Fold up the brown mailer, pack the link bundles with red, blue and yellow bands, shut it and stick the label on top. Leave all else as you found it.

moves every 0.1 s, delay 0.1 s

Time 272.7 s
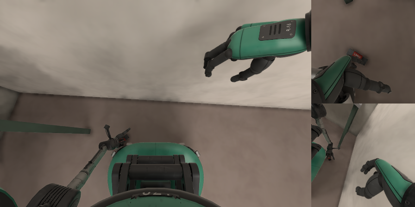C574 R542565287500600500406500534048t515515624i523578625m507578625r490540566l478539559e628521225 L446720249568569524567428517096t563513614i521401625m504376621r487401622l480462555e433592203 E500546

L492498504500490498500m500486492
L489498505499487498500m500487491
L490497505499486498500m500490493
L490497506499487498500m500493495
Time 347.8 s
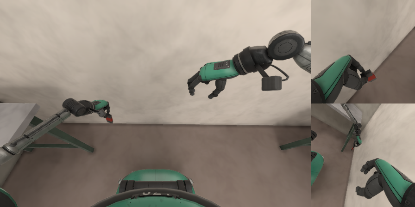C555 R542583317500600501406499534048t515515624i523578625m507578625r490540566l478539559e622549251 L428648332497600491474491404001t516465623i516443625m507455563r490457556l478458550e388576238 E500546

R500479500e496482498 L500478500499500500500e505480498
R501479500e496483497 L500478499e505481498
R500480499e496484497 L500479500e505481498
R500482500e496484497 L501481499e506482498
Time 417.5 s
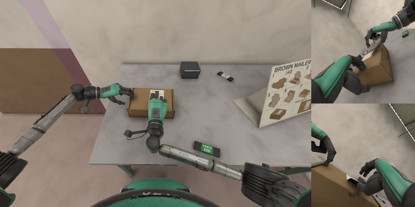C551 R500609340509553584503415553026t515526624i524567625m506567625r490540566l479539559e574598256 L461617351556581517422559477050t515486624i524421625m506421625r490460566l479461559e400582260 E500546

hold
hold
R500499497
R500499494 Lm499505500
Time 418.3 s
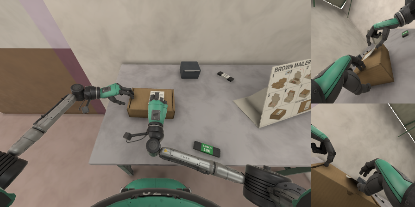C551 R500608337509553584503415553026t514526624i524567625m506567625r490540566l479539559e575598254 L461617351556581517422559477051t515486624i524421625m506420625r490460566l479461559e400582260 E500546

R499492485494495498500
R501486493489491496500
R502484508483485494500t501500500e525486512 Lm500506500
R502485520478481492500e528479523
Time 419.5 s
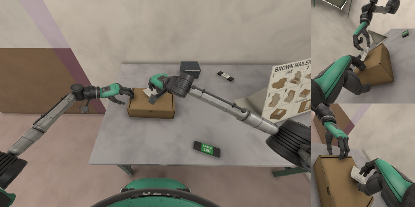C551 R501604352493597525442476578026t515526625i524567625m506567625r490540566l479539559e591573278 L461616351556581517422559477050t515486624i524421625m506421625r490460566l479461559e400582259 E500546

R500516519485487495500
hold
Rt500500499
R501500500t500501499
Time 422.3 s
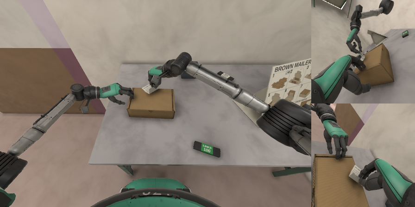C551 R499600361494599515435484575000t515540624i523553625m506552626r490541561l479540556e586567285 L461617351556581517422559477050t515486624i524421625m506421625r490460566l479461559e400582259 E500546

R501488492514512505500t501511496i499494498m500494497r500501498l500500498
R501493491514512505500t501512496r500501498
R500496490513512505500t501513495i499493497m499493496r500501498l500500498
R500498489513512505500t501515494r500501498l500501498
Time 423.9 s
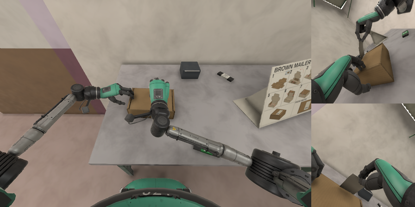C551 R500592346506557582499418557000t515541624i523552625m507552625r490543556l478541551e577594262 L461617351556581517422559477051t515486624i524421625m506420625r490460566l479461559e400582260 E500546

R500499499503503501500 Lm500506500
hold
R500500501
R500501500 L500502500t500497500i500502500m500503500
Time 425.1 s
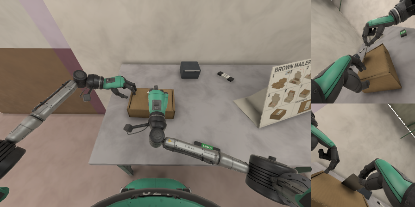C551 R499600341504553585500415553000t516541624i523552625m507552625r490543556l478541551e578595259 L467608354540591510411541479032t515476625i524430625m507427625r490460566l478461560e401574270 E500546

R500512493 L520489512497505518500t500495499m500502499e516478533
R500512494 L520489512497505518500t501484496i499507498m499507497r500500498l500500498
R500510496 L521489512497506518500t500498500i500502500m500502500r500499500l500501500
R500510497 L520490511497505516500t500494498i500504499m500505499r500500498l500500499
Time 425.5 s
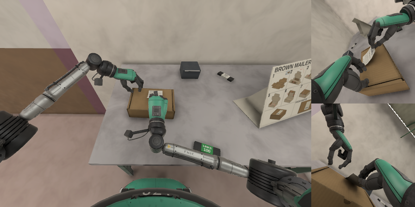C551 R499605339504553585500415553000t516541624i523552625m507552625r490543556l478541551e578596257 L474605359516599504403516484015t516465622i523436624m506434624r490460565l479461559e410566283 E500546

R500508498 L513493507498503511500t499509502i501496501m500498501r500500501l500500501
R499507499 Lm500498501
R499505500
R499504500
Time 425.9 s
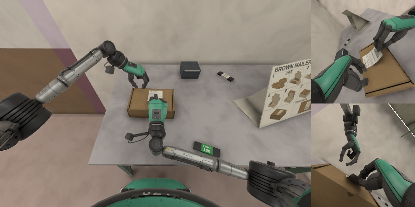C551 R499608338504553585500415553000t516541624i523552625m507552625r490543556l478541551e577596256 L478602362503600500401503488023t515471624i524434625m506433625r490460565l479461559e414562288 E500546

R500503500
hold
hold
hold
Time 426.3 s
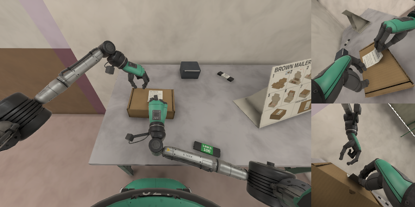C551 R499609338504553585500415553000t516541624i523552625m507552625r490543556l478541551e578597256 L478602362503600501401503488026t515474624i524433625m506432625r490460566l478461559e414562288 E500546

hold
hold
R499499500 L500501500
hold
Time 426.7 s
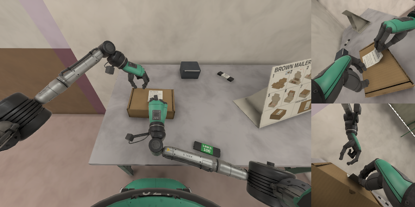C551 R499609338504553585500415553000t516541624i523552625m507552625r490543556l478541551e578597256 L478602362503600501401503488026t515474624i524433625m506432625r490460566l478461559e414562288 E500546

hold
hold
L520503499
L539507499
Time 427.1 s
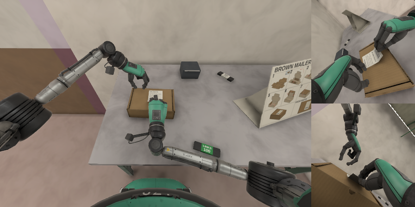C551 R499609338504553585500415553000t515541624i523552625m507552625r490543556l478541551e578597256 L478603362503600501401503488026t515474624i524433625m506432625r490460566l478461559e414562288 E500546

Rt503515494 L547510499
L540511499
L527513499
L516514499
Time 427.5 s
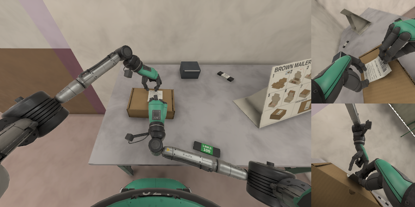C551 R499609338504553585500415553000t516541624i523552625m507551625r490543556l478541551e577597256 L495607361503600500401503488026t515474624i524433625m506432625r490460566l478461559e424564291 E500546

L507514499
L502511499
L500507500
hold
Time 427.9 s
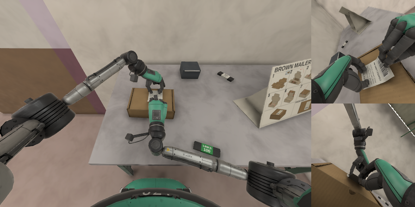C551 R499609338504553585500415553000t516541624i523552625m507552625r490543556l478541551e578597256 L498611361503600501401503488026t515474624i524433625m506432625r490460566l478461559e428566291 E500546

hold
hold
Rt502508497i499496498m499496498
R500499501t499500500i500499500m500499500
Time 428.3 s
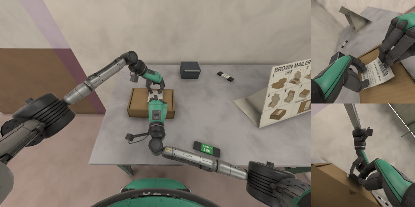C551 R499609338504553585500415553000t516541624i523552625m507552625r490543556l478541551e578597256 L498612362503600501401503488027t515474624i524433625m506432625r490460566l478461559e428566292 E500546

R500499502t500499500i500501500m500501500
R500499503t500499500i500502500m500502500
R500499503t500498500i500503500m500503500
Rt500497500i500503500m500503500 Lt501500501
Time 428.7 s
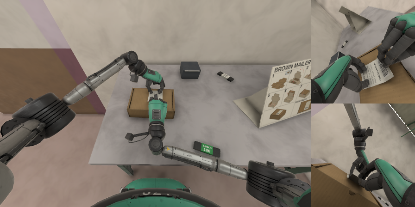C551 R499609339504553585500415553000t515539624i523553625m507553626r490543556l478541551e578597257 L498612362503600501401503488027t515474624i524433625m506432625r490460566l478461559e428566292 E500546

R500499502t500490500i500509501m500510500r500499502l500499503
R500499502t500485500i500512501m500513500r500497504
R501499502t500485500m499510500r500498506l501498506
R501499502t500488500r500499504
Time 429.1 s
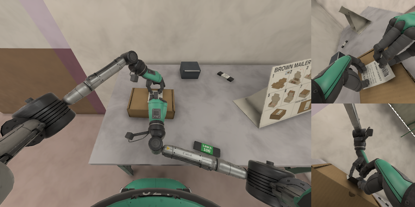C551 R499608340504553585500415553026t515525624i523566626m507566626r490540561l478540555e577596257 L498611362503600501401503488026t515474625i524433625m506432625r490460566l478461559e428566292 E500546

Rt500492500l500500503
R500500502t500496500r500500502l500500502
Rt499499500r500500502
Rt499502500r500500502
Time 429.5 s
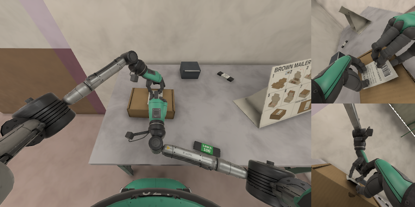C551 R499608340504553585500415553034t516518624i523567626m506567626r490540564l478539558e577596257 L498611362503600501401503488026t515474625i524433625m506432625r490460566l478461559e428566292 E500546

Rt499503500r500500502l501500501
Rt499504500 Lt500500499
Rt499504500
R501501502t499504500
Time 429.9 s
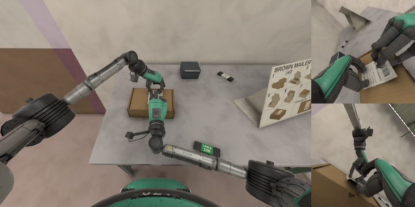C551 R499608340504553585500415553030t515522624i523567626m506567626r490540566l479539559e577596257 L498612362503600501401503488026t515474624i524433625m506432625r490460566l478461559e428566292 E500546

hold
Rt500502501 Lt500501500
Lt501496499i499503499m500503499r500500499l500500499
Lt501491499i499505499m500505499r500500497l501500497
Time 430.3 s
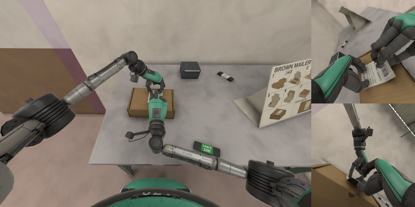C551 R499608340504553585500415553025t515527624i523567626m506567626r490540566l479539559e578596257 L498612362503600501401503488026t515474623i524433625m506433625r490460566l478461559e428566292 E500546

R500501500 Lt502485497i499507499m500507498
R500500497t499498500e501499502 Li499505499r500500497l501499497
R500500495 Lt499507502i501495501m500495501r500500502l500500502
R500499494t500500499 Li501492502r500500502
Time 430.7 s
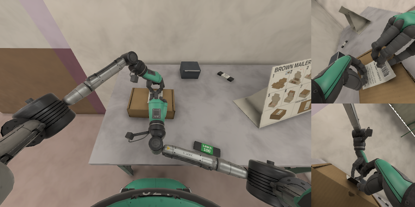C551 R499608339504553585500415553026t515526625i523567626m506567626r490540566l479539559e578596257 L498612361503600501401503488009t516462622i523440624m506438623r490460563l479461557e428566291 E500546

R499500495 Li501491502m500493502r500500502l500500502
Lt499512502i501494501r500500502l500500501
Lt499511502i501496501m500499501
R500500501t500500501 Lt499512502
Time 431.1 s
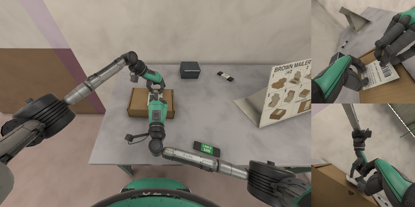C551 R499608337504553585500415553026t515526624i523567626m506567626r490540566l479539559e578596257 L499612361504600501401504488023t516470623i524431626m506433625r490460566l479461559e428566292 E500546

L500500501500500500500t499511502
Lt499511502
L499501500i499502499
Li499503499
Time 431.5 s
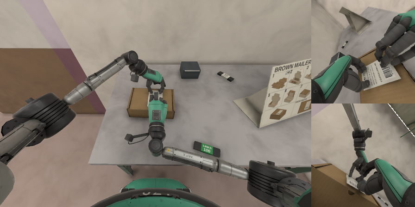C551 R499608337504553585500415553026t515526625i523567626m506567626r490540566l479539559e578596256 L499611361504600501401504488031t515477625i524430626m506432626r490460566l479461559e428566291 E500546

Lt499504500
L498498500t499509500i500496500m500495500
L497491500t499515499i500490500m500489500
L489484500i500490500m500490500
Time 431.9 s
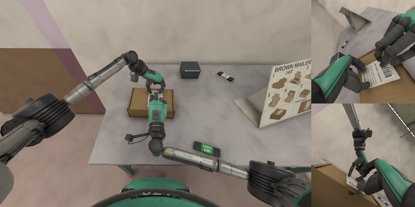C551 R499608337504553585500415553026t515526625i523567626m506567626r490540566l479539559e578596256 L499611361503600501401503488039t514483625i524429625m506429626r490460566l479461559e428566291 E500546

L476483498t501502500
R500497497 L462488495500499496500t501496500
R499492492499499499500 L452495491501498491500t501495500
R499488491496497498500 L448502488502495483500
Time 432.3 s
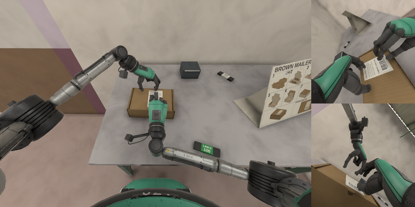C551 R499608337504553585500415553026t515526625i523567626m506567626r490540566l479539559e578596256 L488605360507600501401507487052t515488625i524421625m506421626r490460566l479461559e420565289 E500546

R501485493491493496500 L449508484504493476500
R502485501485488494500 L452512483505492473500
R503488511480483492500e526479516 L455513483505491472500e470522450
R503492521478481492500e525472525 L463516487504492477500
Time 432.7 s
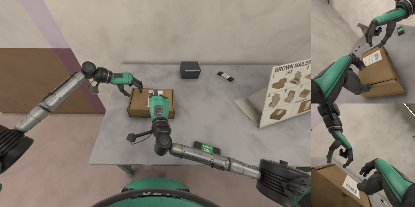C551 R499602336497569573484428567026t515526625i523567626m506567626r490540566l479539559e587592259 L467608353542590511413544479051t515486624i524421625m506421626r490460566l479461559e400576267 E500546

R503496527477480491500e522467531 L475519492503495484500
R503498530476480491500 L487520496501497491500
R503500531476481491500 L496518498500499496500
R503503531476481491500 L499514499
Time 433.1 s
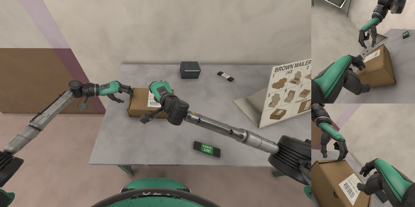C551 R500602346491589545456456578026t515526625i523567626m506567626r490540566l479539559e593578272 L460615351555582517422557476051t515486624i524421625m506421626r490460566l479461559e399581259 E500546

R502508529476481491500 L501512499
R502514528476481492500 L500509500
R502519527476481492500 Lm500501500
R501517522481485494500
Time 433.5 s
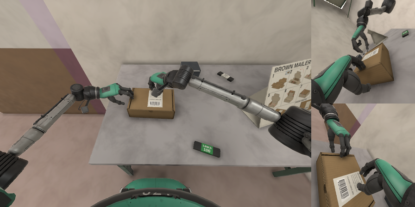C551 R501607356494599516435484574026t515526625i523567626m506567626r490540566l479539559e591567282 L460617351556581517422558477052t515486624i524421625m506418625r490460566l479461559e400582260 E500546

R500509512490492497500
Lm499503500
Lm499504501
R501501500500500500500
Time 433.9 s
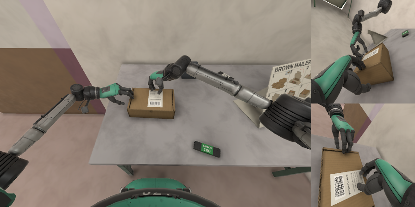C551 R501610359497600503427496568026t515526625i523567626m506567626r490540566l479539559e585563288 L460617351556581517422559477052t515486624i524420625m506418625r490460566l479461559e401582260 E500546

Lm500505501
hold
R500503501
R500507501 Lm499505500
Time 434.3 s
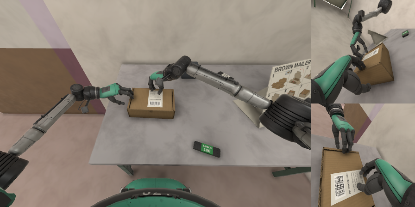C551 R501610359497600503427496568026t515526625i523567626m506567626r490540566l479539559e585563288 L460617351556581517423559477052t515486624i524421625m507419625r490460566l479461559e401582260 E500546

R500511501
R500512501 Lm499506500
R500510501
hold
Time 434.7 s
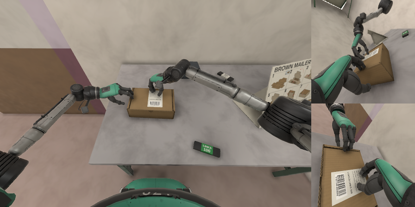C551 R501613359497600503427496568026t515526625i523567626m506567626r490540566l479539559e585564288 L460617351556581517422559477051t515486624i524421625m506419625r490460566l479461559e400582260 E500546

hold
R500504495 Lm500506500
R500504490
R499503484t502499500 Lm500507500
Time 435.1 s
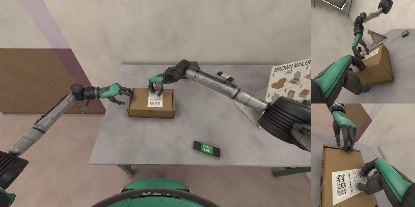C551 R501613358497600503427496568024t513528624i523567626m506567626r490540566l479539559e585564288 L460617351556581517423559477051t515486624i524421625m506419625r490460566l479461559e401582260 E500546

R499503481
R499503478t502497500
R499503478t502497500
R499503478t502496501
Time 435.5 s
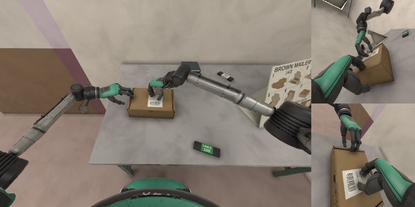C551 R501614350497600503427496568024t515528624i523567626m506567626r490540566l479539559e588566285 L460617351556581518423559477051t515486624i524421625m506420625r490460566l479461559e401582260 E500546

R499503478t501496501e509500494 Lm499507500
R497503480 Lm499508500
R494503484
R490502495 L501507500
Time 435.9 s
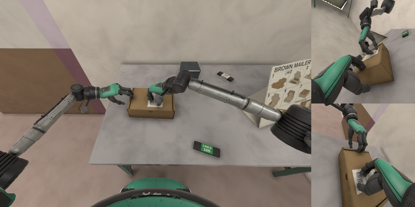C551 R499614342497600503427496568026t515526624i523567626m506567625r490540566l479539559e592566283 L460617352556581518423559477051t515486624i524421625m506420626r490460566l479461559e400582260 E500546

R488502507
R492502521
R497502530
R501502536t500503500 Lm500508499
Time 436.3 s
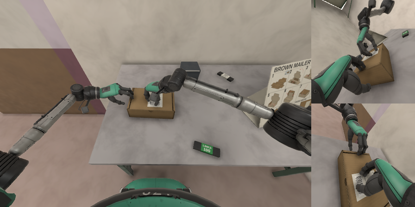C551 R496614346497600502427497568031t517522625i523567626m506567625r490540566l479539559e588567285 L460617352556581518423559477051t515486624i524421625m506420626r490460566l479461559e401582260 E500546

R503502536t498504499
R507502531t498505499
R512502525t497505499
R519502513 Lm500508499
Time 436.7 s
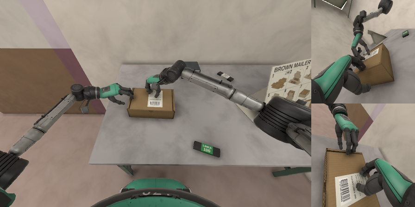C551 R499614360497600502427497568026t517526624i523567626m506567625r490540566l479539559e582565289 L460617352556581518423559477051t515486624i524421625m506420625r490460566l479461559e401582260 E500546

R523502500t497502500
R518503486
R509503475t498499500e521500488
R501503468t499497501
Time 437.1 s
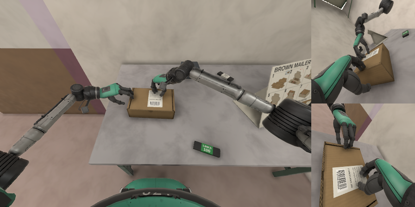C551 R505614357497600503427496568022t514530624i523567626m506567625r490540566l479539559e587565286 L460617352556581518423559477051t515486624i524421625m506420625r490460566l479461559e400582260 E500546

R499503466t500496501
R498503466t501496501
R498503468t502496501
R499503478t502496501
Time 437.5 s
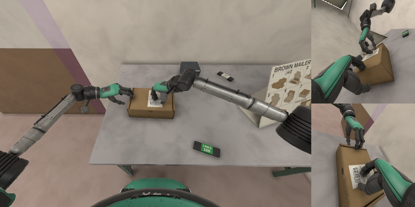C551 R504614342497600503427496568024t513528624i523567626m506567625r490540566l479539559e595566280 L460617352556581518423559477051t515486624i524421625m506420625r490460566l479461559e401582260 E500546

Rt502495501
hold
Rt502496501
R500500500t502494501i500502500m500502500 L500505499
